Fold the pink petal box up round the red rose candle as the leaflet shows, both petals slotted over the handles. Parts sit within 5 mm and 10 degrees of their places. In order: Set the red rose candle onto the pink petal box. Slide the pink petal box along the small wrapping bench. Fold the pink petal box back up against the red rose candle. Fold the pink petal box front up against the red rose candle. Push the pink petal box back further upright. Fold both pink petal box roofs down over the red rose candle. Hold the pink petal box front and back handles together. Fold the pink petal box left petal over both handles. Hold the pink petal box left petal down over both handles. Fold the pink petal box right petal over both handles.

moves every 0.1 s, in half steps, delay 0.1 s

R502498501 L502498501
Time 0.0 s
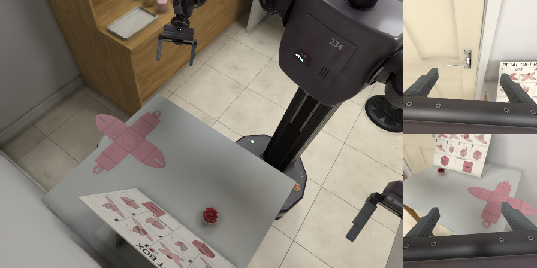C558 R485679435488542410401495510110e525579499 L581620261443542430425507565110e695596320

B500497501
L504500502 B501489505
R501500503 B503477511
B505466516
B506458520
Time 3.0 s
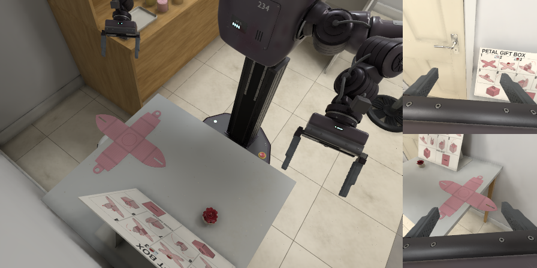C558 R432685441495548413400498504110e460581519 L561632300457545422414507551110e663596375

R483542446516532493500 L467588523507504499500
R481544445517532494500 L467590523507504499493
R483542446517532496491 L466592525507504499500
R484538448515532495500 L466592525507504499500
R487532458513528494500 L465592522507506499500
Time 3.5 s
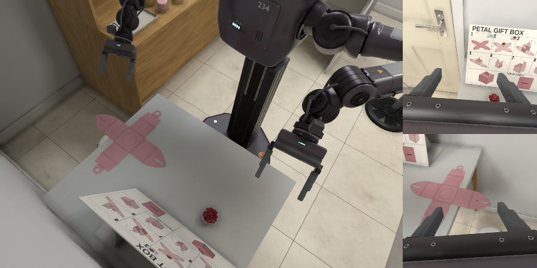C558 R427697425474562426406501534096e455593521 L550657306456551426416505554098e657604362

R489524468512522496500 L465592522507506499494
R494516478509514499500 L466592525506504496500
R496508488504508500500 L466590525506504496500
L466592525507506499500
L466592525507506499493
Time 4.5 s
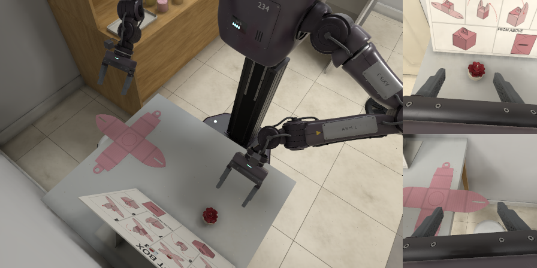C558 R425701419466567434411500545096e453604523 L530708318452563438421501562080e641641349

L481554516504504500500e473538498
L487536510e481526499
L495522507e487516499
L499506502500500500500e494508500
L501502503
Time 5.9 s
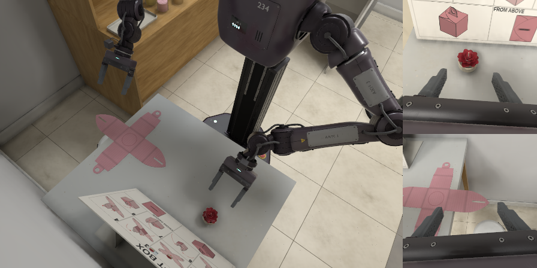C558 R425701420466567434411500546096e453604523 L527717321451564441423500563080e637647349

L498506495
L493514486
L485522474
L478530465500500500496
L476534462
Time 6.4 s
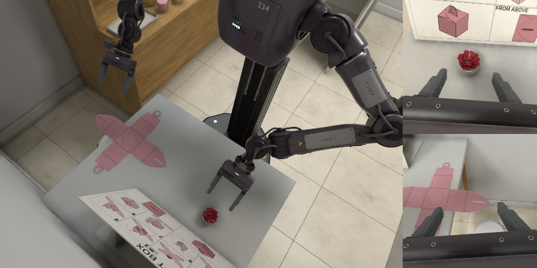C558 R425701420466567434411500545096e453604523 L524722316451564440422500563080e633651348

L478534465
L480528470
R504498502 L483524478500500500496
L488516487
L495510491500500500496
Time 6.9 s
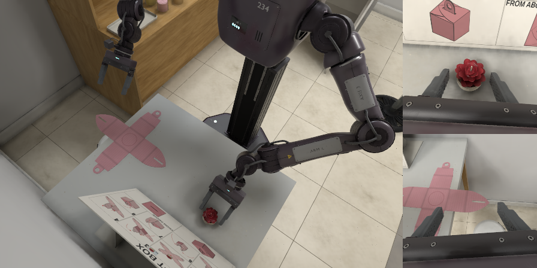C558 R425701420466567434411500545096e453603523 L518730308452564441422500563072e626657348

hold
L500500500500500500496
hold
L502498501500500500496
hold
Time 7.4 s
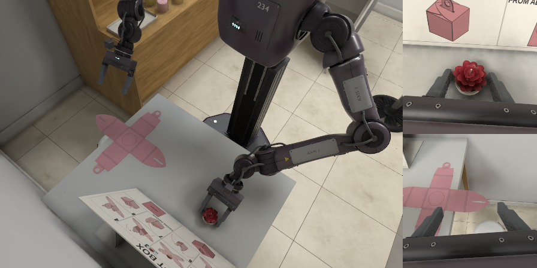C558 R425701420466567434411500545096e453604523 L517731307452564441422500563060e626657348

L502498501500500500496
hold
L502498501500500500496
hold
L502498501500500500496
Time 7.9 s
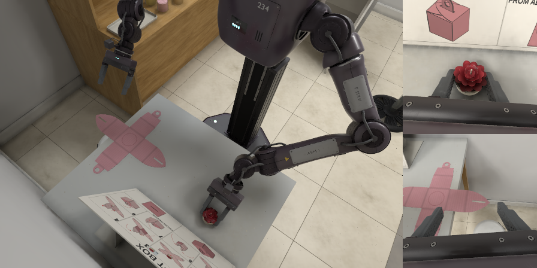C558 R425701420466567434411500545096e453604523 L517731307452565441422500563052e626657348

L498492504
L494484509
L485472516500500500496
L477462525500502500500
L466464536499504502505
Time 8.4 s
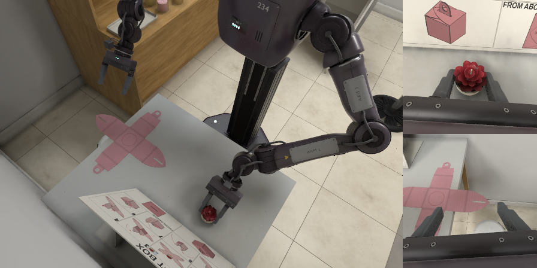C558 R426701420466567434411500545096e453604523 L515726309452565441423500563051e625657347

L455474547499508502500
L443484555500512500500
L437494561500514500500
L434500566500514500500
L437498565500514500500
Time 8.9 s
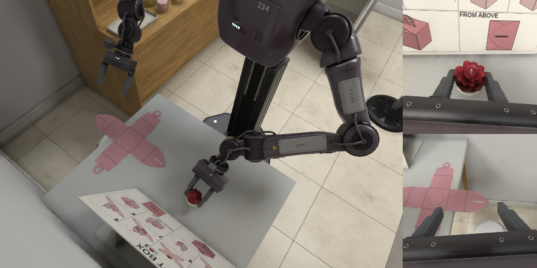C558 R425701420466567434411500545096e453604523 L500722324446565446429500571050e615662348

L437498565500514500500
L436498567499514502500
L437498565499514502500
L437500565502516501500
L435498564502516501500
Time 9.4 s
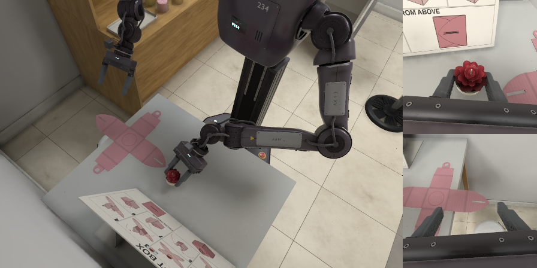C558 R425701420466567434411500546096e453603523 L481722342439564453439500580050e600668349

L437498565500514500500
L437498565500514500500
L439500566500516500500
L439498566500514500500
L437498565500514500500e440512532
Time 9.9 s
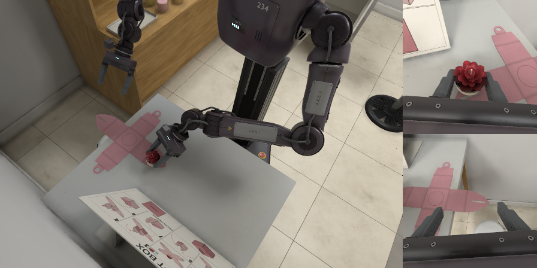C558 R425701420466567434411500546096e453603523 L463722360433565463451500587050e583671354

L440500562499514502500
L446502558501512503500
L451504551502508501500
L456508545500506500500
L462512541
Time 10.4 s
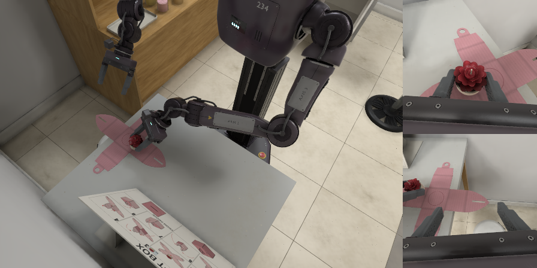C558 R425701420466567434411500545096e453604523 L446723376430565470461500592050e568673363

L469512535
L479508524
L490506515
L497502507
L501498503
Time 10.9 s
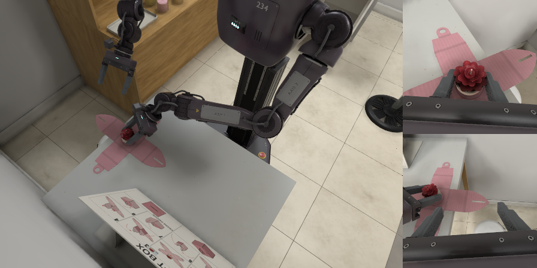C558 R425701420466567434411500545096e453604523 L439727383429564471462500592050e561672368

L502496501
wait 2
L502500501
L502504501
L504510500
L504514500
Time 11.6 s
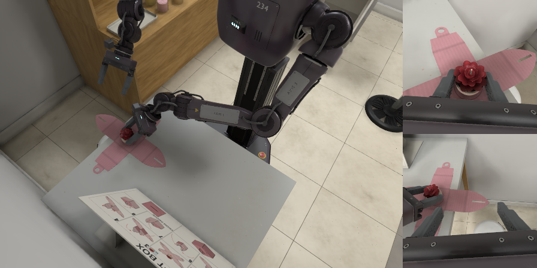C558 R425701420466567434411500545096e453604523 L439728383429564471462500592050e561672368

L504514500500498500500
L504508502500498500540
L504502502500500500540
L503500499500500500540
L503500499500500500540
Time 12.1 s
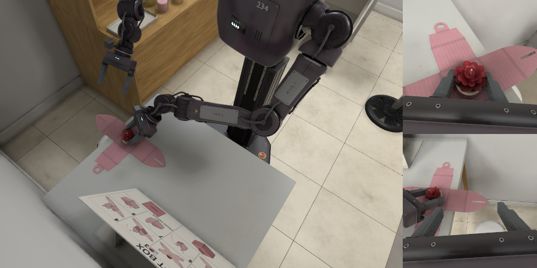C558 R425701420466567434411500545096e453604523 L439730383430565470461500592054e561673369

L504498500500500500535
hold
hold
L502498501
hold
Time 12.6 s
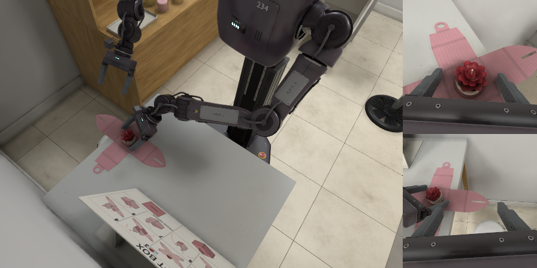C558 R425701420466567434411500545096e453604523 L439730383430565470461500592097e561673369

hold
hold
L510490502
L517480505
L530464512e522506487
L539452516
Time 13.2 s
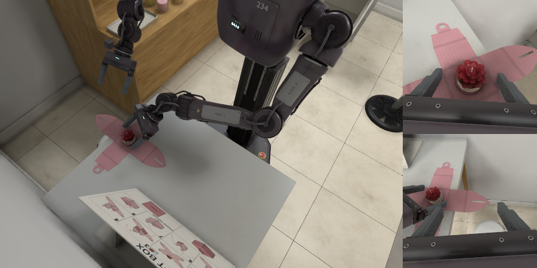C558 R425701420466567434411500545096e453604523 L443726384430565470461500592097e564673367

L540454512500506500500
L535462505499512502500
L525480497499520502500
L517494490500528500500
L516502483500532500500
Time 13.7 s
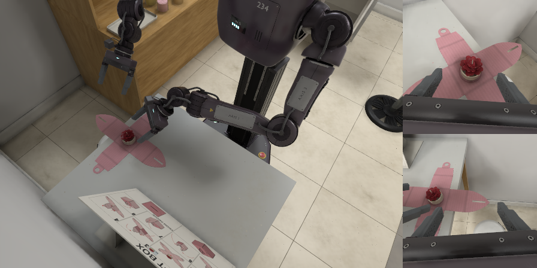C558 R425701420466567434411500545096e453604523 L451719385426564481475500597097e574673359

L515508480500536500500
L513510479502538501500
L511508479502536501500
L512508481500536500500
L515510480500536500500
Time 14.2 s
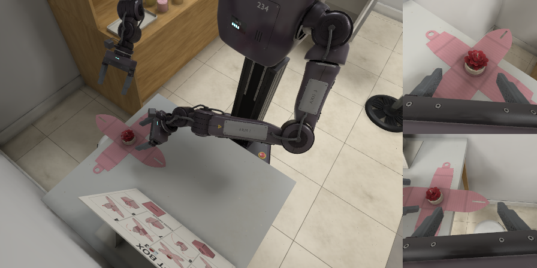C558 R425701420466567434411500545096e453603523 L454721379424564507510500600097e581668352

L515510478500536500500
L515510480500536500500e491480485
L515510480500536500500e486480488
L515508480500536500500
L515510480500536500500
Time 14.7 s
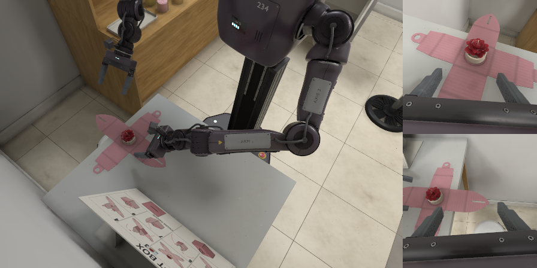C558 R425701420466567434411500545096e453603523 L457724373431564533543500590097e579662347

L514508482500534500500
L512506486500524500500
L507502492500514500500
L508500497
L504498500500502500500
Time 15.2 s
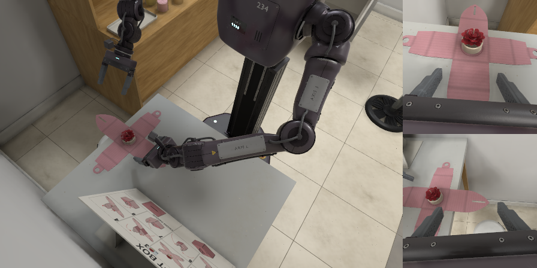C558 R425701420466567434411500545096e453603523 L459726370439564546560500580097e574658346

hold
hold
L496502505
L487506510
L480512518
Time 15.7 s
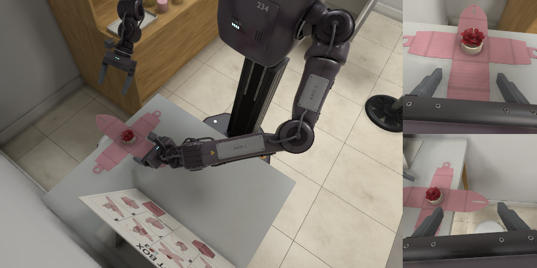C558 R425701420466567434411500545096e453603523 L458727371439564546560500580097e572658347

L477518519
L486520514
L495518507
L502512501
L504506502
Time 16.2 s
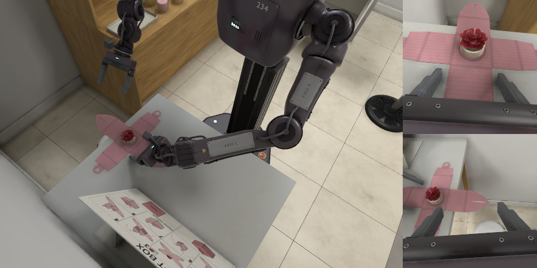C558 R425701420466567434411500545096e453603523 L454732374439564546560500580097e567659350

L504506502
hold
hold
L504506502498500499484
hold
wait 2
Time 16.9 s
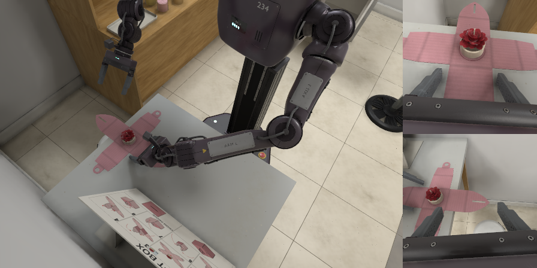C558 R425701420466567434411500545096e453604523 L454732374439564547561500580083e566659350

hold
hold
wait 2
R509502489505502498500 L504502500
R516506476509502495500 L504498500
R522508461512502492500 L508496501
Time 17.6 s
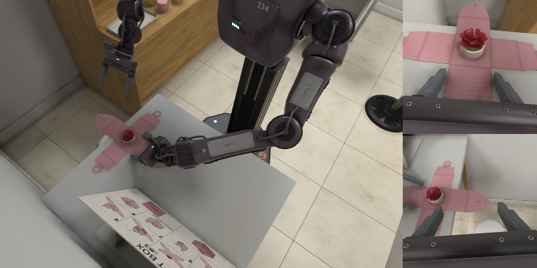C558 R427702417467570436411500546096e452609524 L454732374439564546560500580083e567659350

R525508454516502492500 L511496500
R529508449519502490500e510678476 L516496502500498500500
R536512443522502489500e502672432 L524498503500496500500
R541514437524502488500 L533498503500496500500
R544516429525502486500 L546498504500494500500
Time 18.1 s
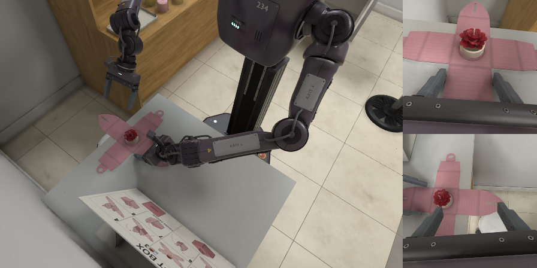C558 R434706402473583451413500549096e453650512 L459731375438565544558500581083e573661348

R547516426526500485500e482566342 L558498506500492500500
R545512432526500485500e475520349 L559500509502492501500
R540508439524502488500e472482368 L553498508501494503500
R537514440524502488500e469450375 L546498508500494500500
R536520439525502486500e473432375 L540498508500494500500
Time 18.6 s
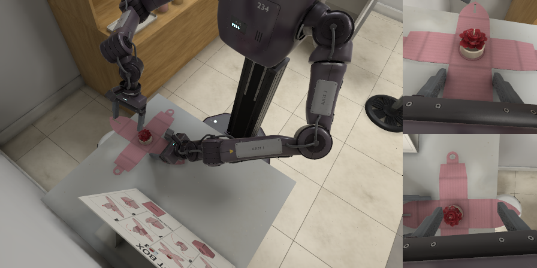C558 R446710383485595472413501550096e446653474 L473731376435564540552500585083e590663345

R530526441525502486500e491438378 L533500505500496500500
R526536446524500488500e514458387 L523500503500498500500
R521544453522500487500e528468395 L513500501
R517552459520500489500e535472402 L506504502
R510546470516500492497e539478414 L503506503
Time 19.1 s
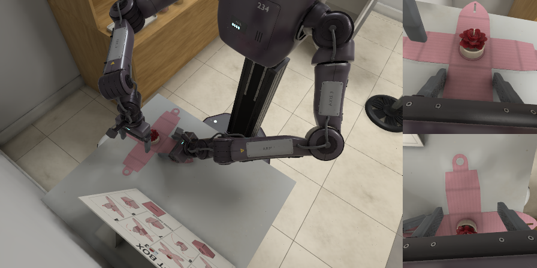C558 R452722368497600494414500550096e450641444 L478732377434564539550500586083e596663345

R506532481511500494500e535490441
R502516490504500495500e522498466
R501504498501500498500e511498483
hold
hold
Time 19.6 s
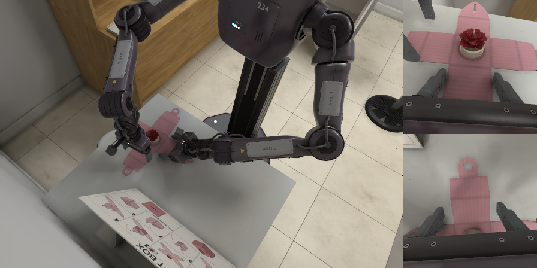C558 R453726365500600500414500550093e454639436 L478732377433564539550500586083e596663345

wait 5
R500500504
hold
hold
hold
R501508503
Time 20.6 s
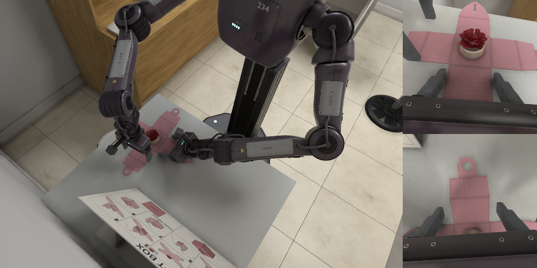C558 R453726365500600500414500550093e454639436 L478732377433564539550500586083e596663345

R501518503500502500500e507498488
R501524503e509498484
R499526502500502500500
R499522502
R501516503
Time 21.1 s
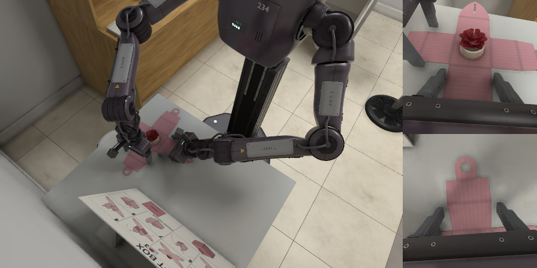C558 R452733365500600500414500552093e456640435 L478732377433564539550500586083e596663345

R501510503
hold
R501506503
hold
R501506503500500500485
hold
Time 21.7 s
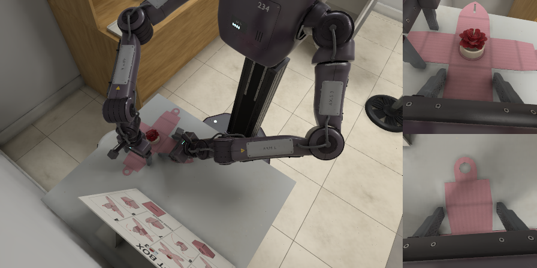C558 R452734365500600500414500552093e456641434 L478732377433564539550500586083e596663345

hold
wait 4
R503506503500500500497
hold
hold
R502494505497500503500
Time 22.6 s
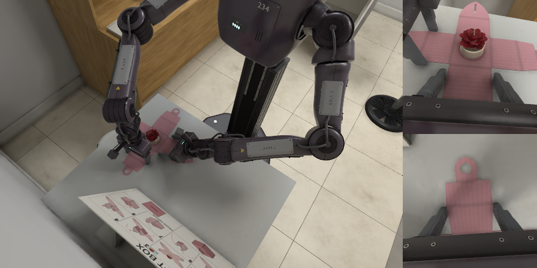C558 R452734365500600500414500552081e456641434 L478732377433564539550500586083e596663345

R502480505493500506500
R505468509486500507500
R506462511478500511500
R510464517474500515500
R513466522472500517500
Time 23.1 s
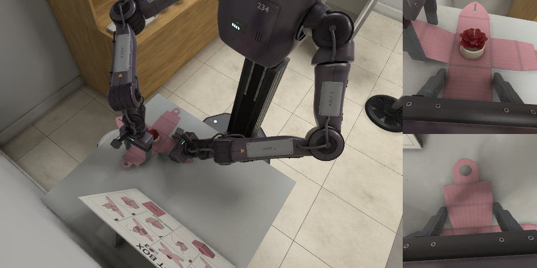C558 R453727367489598484415499552081e447640448 L478732377434564539551500586083e596663345

R517470528472498517500
R520476532471498518500
R522486535469498518500
R524492538469498518500
R524502536472498517500
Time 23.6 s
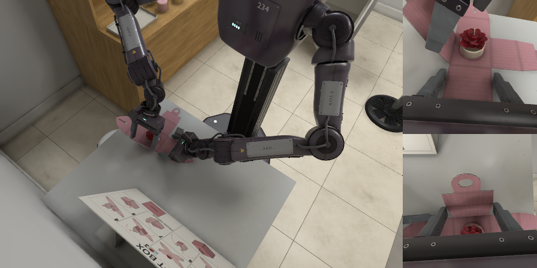C558 R458720375473585455415500552081e441640471 L478732377434564539551500586083e596663345

R520508530474498517500
R517512522478498513500
R511512515485500509500
R505510509494500504500
R500508500
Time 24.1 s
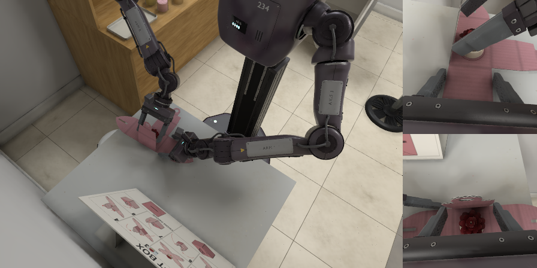C558 R462721381464572441415500552081e440640482 L478732377434564539551500586083e596663345

R493504486
R485502474
R479504466
R478508463500498500503
R480512468
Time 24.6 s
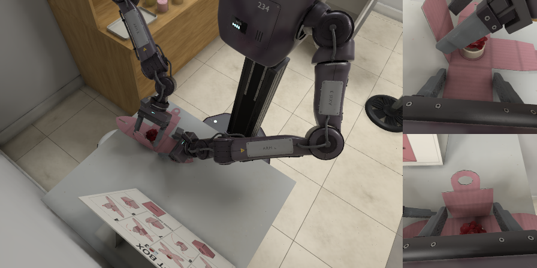C558 R458721374464572441414500552081e441641478 L478732377434564539551500586083e596663345

R485514472500500500512
R492508484
hold
R500498500
R501498503
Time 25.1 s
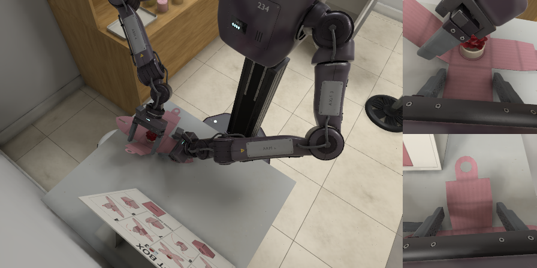C558 R455723370464572441414500552093e441642475 L478732377434564539551500586083e596663345

R505498509505500498500
R512498518510500496500
R521498532517500490500
R527496545523500486500e499496497
R532496554528500483500
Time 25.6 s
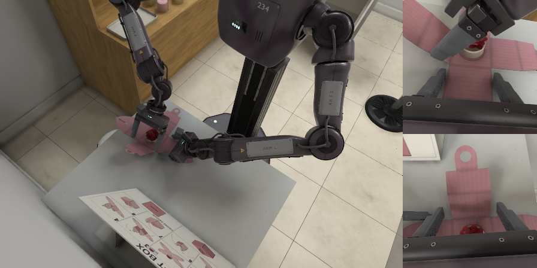C558 R460723377470581450414500552093e441642475 L478732377434564539551500586083e596663345

R535496557531500482500
R537500558532500480500
R535504557532500480500
R535510557532500480500
R535516557532500480500
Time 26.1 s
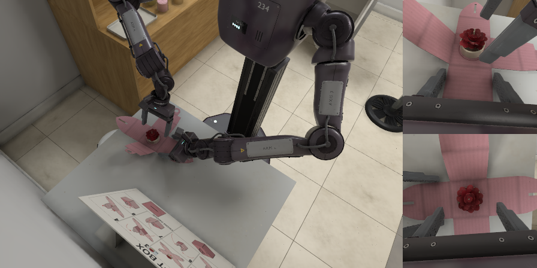C558 R469724392486596476414500551093e441642472 L478732377434564539551500586083e596663345

R535522557533500483500e500490468
R535524553531500482500e498476462
R525528540523500486500e499480470
R517530526515500491500e501488477
R509526515e501492481
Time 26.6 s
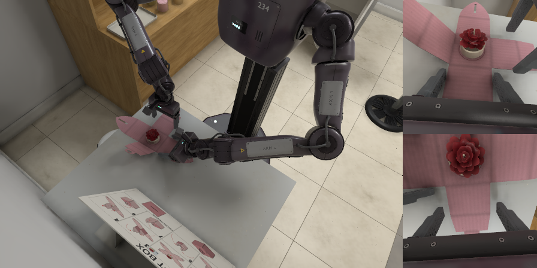C558 R476731404500600499414500551093e441638465 L478732377434564539551500586083e596663345

R503518503e501494487
R500512500500500500500
hold
R501504503
R501504503500500500485
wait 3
